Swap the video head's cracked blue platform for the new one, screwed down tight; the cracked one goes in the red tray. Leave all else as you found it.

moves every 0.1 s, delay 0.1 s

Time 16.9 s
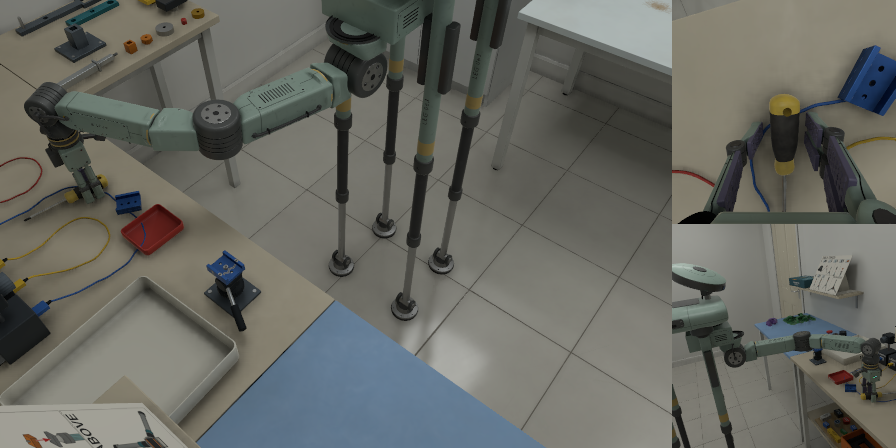C550 R350748490500600500560500420045e439693477

hold
hold
hold
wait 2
R502487499
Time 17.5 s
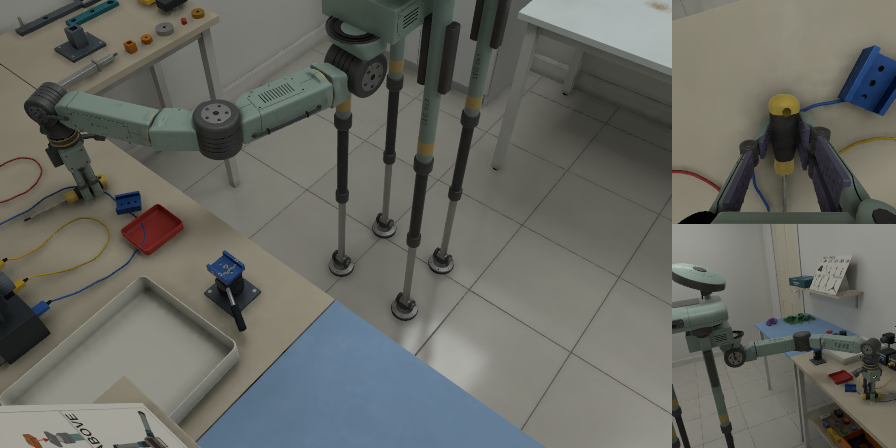C550 R350748490500600500560500420032e439693477

R506474497501498502500
R514474493505489507500
R523482490509479513500
R528488487512475515500
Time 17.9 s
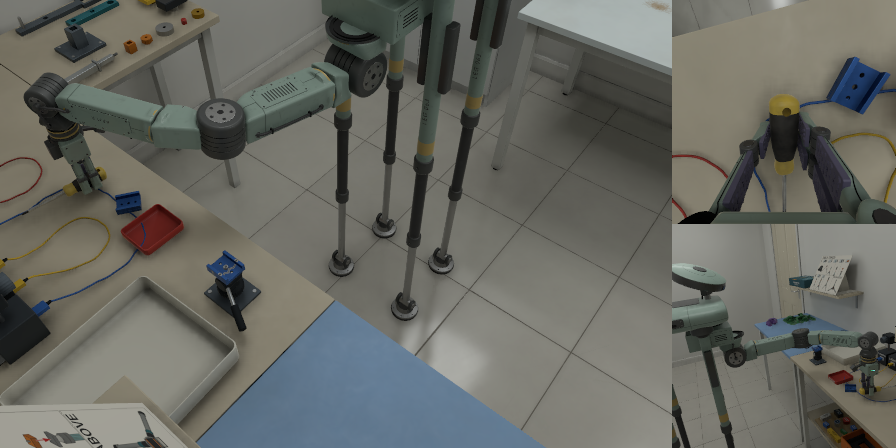C550 R354739488493600504568508427032e449691466

R531488486513474516500e563519453
R532487487513474516500
R531486487514475515500
R532484486518476514500
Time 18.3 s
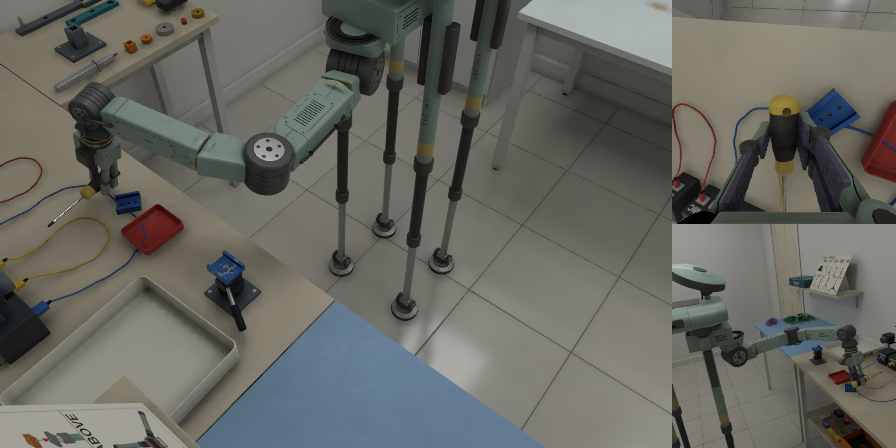C550 R368733482463592514585539465032e475698449

R532483485521478513500e560535484
R531482486521479512500
R532481486522479512500
R531479487523480512500
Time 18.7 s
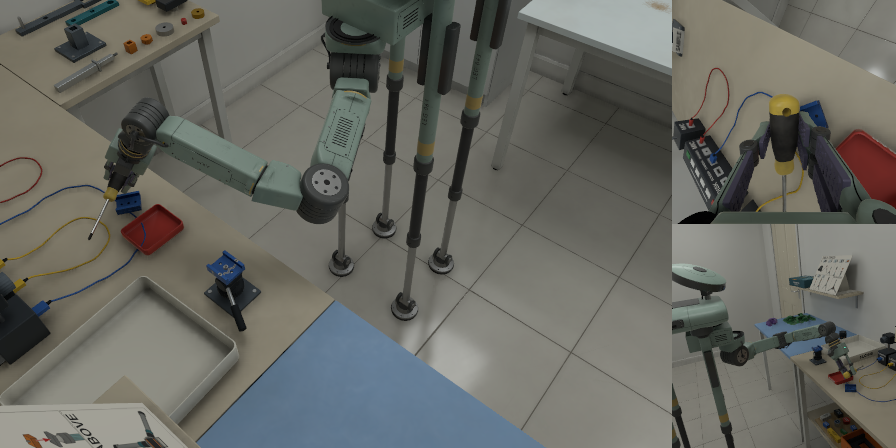C550 R382725476441577524580560507032e500713445

R532478486524481512500
R532477486525484510500
R532476485527486510500
R531476486528487510500
